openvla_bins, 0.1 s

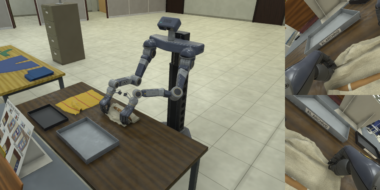R -291 139 1794, 4 89 45, -69 35 -64, 0, tips 15 43 124, 22 51 126, 3 49 125, -13 47 122, -28 49 109. L -134 203 1672, -3 87 49, 69 -33 64, 0, tips 16 -54 118, 23 -60 126, 3 -56 124, -13 -52 122, -27 -54 109. Base. Camera 990, -1 -88 -48

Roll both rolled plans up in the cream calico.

128 123 127 128 128 128 0 128 128 128 128 128 128 128 128 128 128 128 128 128 128 128 128 124 127 128 128 128 0 128 128 128 128 128 128 128 128 128 128 128 128 128 128 128 128 128 128
